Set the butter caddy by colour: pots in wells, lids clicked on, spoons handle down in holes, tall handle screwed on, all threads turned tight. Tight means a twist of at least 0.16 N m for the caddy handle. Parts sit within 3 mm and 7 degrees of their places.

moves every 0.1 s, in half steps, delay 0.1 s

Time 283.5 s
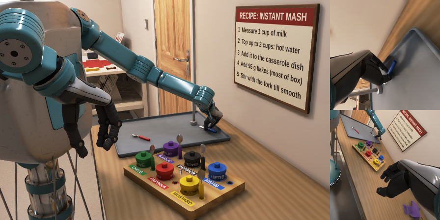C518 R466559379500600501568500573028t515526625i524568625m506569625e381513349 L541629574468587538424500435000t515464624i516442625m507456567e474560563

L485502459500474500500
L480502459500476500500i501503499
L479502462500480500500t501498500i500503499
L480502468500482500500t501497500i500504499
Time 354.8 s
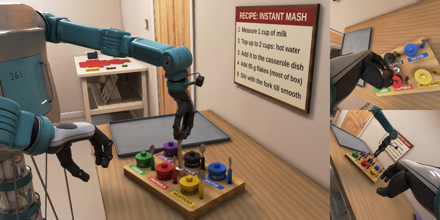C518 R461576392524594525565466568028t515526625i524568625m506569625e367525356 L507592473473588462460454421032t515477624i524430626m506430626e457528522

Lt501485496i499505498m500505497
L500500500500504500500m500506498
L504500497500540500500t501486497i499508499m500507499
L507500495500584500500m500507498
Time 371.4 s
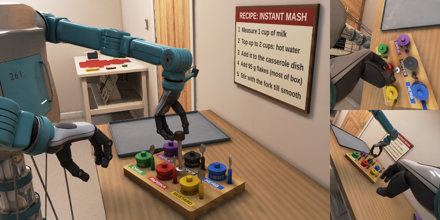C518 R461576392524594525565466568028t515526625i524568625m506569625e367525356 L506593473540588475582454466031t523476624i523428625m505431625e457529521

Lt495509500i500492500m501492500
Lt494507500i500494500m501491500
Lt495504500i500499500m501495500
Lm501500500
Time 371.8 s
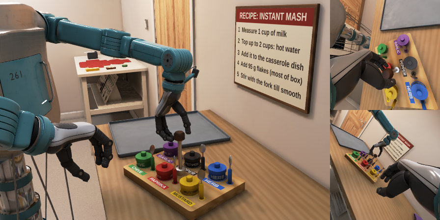C518 R461576392524594525565466568028t515526625i524568625m506569625e367525356 L506593473540588475582454466046t517483624i523422625m506422625e457529521

Lt498500500
hold
hold
L499500497500454500500m500499500
L498500495500414500500t500493500i500503500m500502500
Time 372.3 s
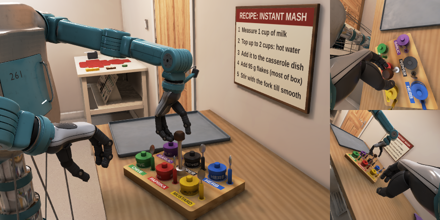C518 R461576392524594525565466568028t515526625i524568625m506569625e367525356 L506593473543588480585453476045t515483624i523423625m507423625e457529521

L498502495500434500500t500498500i501502500e502498501
L499500497500474500500t500494500i501507500m500507500
Lt500491500i500511500m500511500
Lt500496500i500504500m500503500
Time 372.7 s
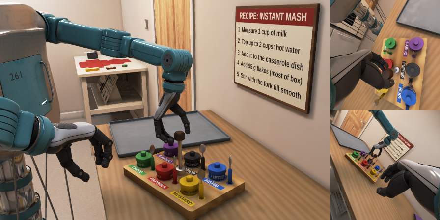C518 R461576391524594525565466568028t515526625i524568625m506569625e367525356 L506593473547588494588453503035t516478624i524428625m507428625e457529521

Lt501486497i499506498m499505498
Lt502472491i498513496m499511495
Lt503467487i498517495m499515494
L500500500500504500500
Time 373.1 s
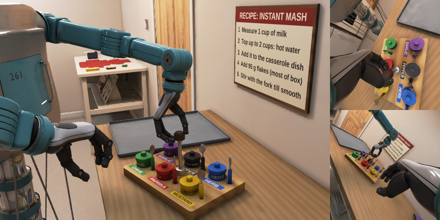C518 R461576391524594525565466568028t515526625i524568625m506569625e367525356 L506593473547588494588453503029t515474624i524430625m506430625e457529521

L499500502500516500500t504466486i497521494m500518493
L499500502500530500500
L501502503500538500500
L502502505500536500500
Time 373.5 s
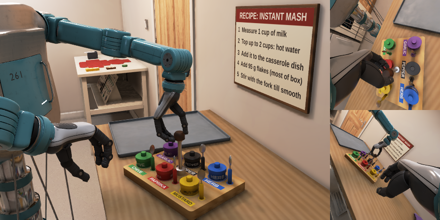C518 R461576391524594525565466568028t515526625i524568625m506569625e367525356 L506593473545588487588453490028t519473624i524430626m506431624e457529522

L502502505502522501500t498466486m500515494
hold
hold
Lt497474491i498516496m500511496
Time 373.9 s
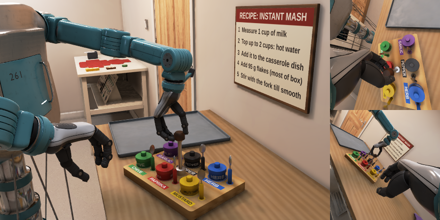C518 R461576391524594525565466568028t515526625i524568625m506569625e367525356 L506593473543588481586454478027t521473624i524430626m506432624e457528521

Lt498491498i500505499m500504499
Lt500501500i500499500m500499500
Lt500501500i500498500m500499500
Lt500501500i500498500m500498500
L502502501t500501500i500498500m500498500
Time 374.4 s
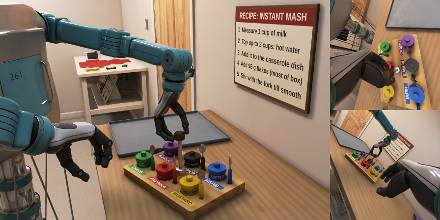C518 R461576392524594525565466568028t515526625i524568625m506569625e367525356 L506593473543588481586454478032t521476624i524428626m506430624e457528521

Lt499507500i500495500m500494500
Lt496509500m501492501
Lt495506500i500498500
Lt496502500m500499501
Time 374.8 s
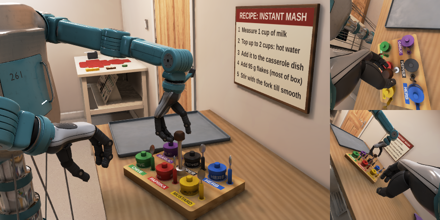C518 R461576392524594525565466568028t515526625i524568625m506569625e367525356 L506593473543588482586454478046t518483624i524423626m506422625e457528521

L500494500
L500468500t499499500m500502500
L497438501t499499500
L486412502
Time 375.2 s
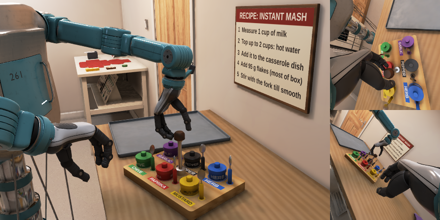C518 R461576391524594525565466568028t515526625i524568625m506569625e367525356 L505584473543588481586454478044t516483624i524423626m506424625e458526523

L470402503e519454552
L444412505e517462564
L419430510500500500500
L404454512
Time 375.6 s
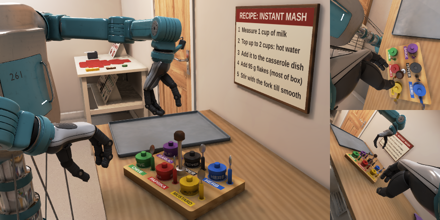C518 R461576391524594525564466568028t515526625i524568625m506569625e367525356 L495568474544588481585453478044t515483624i524423626m506424625e462518536

L404474512
L422494508
L445508506
L470510503
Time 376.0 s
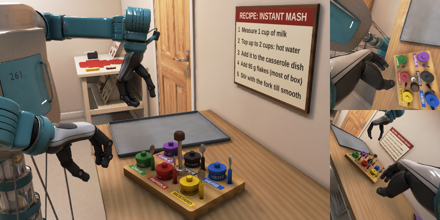C518 R461576392524594525564466568028t515526625i524568625m506569625e367525356 L478565477544588481585453478044t515483624i524423626m506424625e463520544

hold
hold
hold
hold
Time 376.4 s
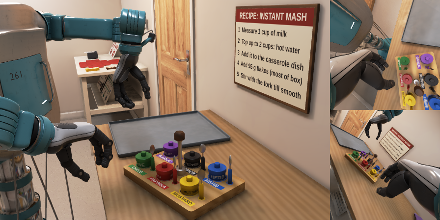C518 R461576392524594525565466568028t515526625i524568625m506569625e367525356 L477566477543588481586453478044t515483624i524423626m506424625e463520544

hold
hold
hold
hold
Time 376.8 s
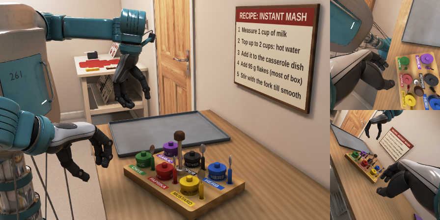C518 R461576392524594525565466568028t515526625i524568625m506569625e367525356 L477566477543588481586453478044t515483624i524423626m506424625e463520544

hold
hold
hold
hold
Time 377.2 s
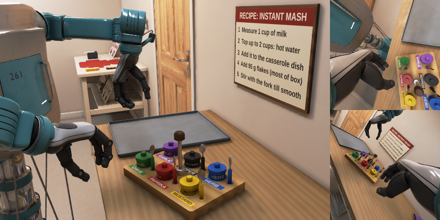C518 R461576392524594525565466568028t515526625i524568625m506569625e367525356 L477566477543588481586453478044t515483624i524423626m506424625e463520544

done
